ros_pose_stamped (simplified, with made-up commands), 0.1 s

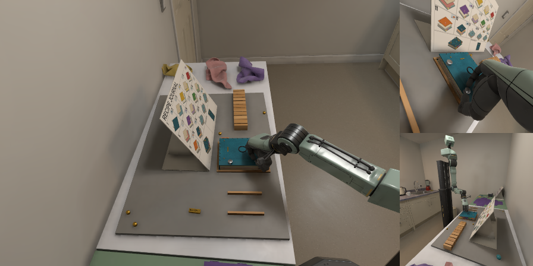R 428 -307 45, 1 -3 -100, 53 -85 3, 11, tips 22 35 129, 24 78 130, 8 53 89, -13 48 80. Base. Camera 499 372 817, 15 -73 -67, -99 -12 -8
pose: {position: {x: 0.4281, y: -0.3068, z: 0.0445}, orientation: {x: 0.961, y: 0.276, z: 0.001, w: 0.015}}
gripper: {position: 0.0114}
thumb: {thumb_x: 0.0224, thumb_y: 0.0346, thumb_z: 0.1289}
index: {index_x: 0.0236, index_y: 0.0777, index_z: 0.1304}
middle: {middle_x: 0.0081, middle_y: 0.0525, middle_z: 0.0895}
ring: {ring_x: -0.0134, ring_y: 0.0485, ring_z: 0.0797}
base: {forward: 0.0000, left: 0.0000, turn_left: 0.000}

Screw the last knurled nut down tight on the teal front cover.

pose: {position: {x: 0.4288, y: -0.3072, z: 0.0444}, orientation: {x: 0.959, y: 0.283, z: 0.004, w: 0.015}}
gripper: {position: 0.0119}
thumb: {thumb_x: 0.0223, thumb_y: 0.0339, thumb_z: 0.1286}
index: {index_x: 0.0236, index_y: 0.0777, index_z: 0.1305}
middle: {middle_x: 0.0073, middle_y: 0.0526, middle_z: 0.0894}
ring: {ring_x: -0.0133, ring_y: 0.0485, ring_z: 0.0803}
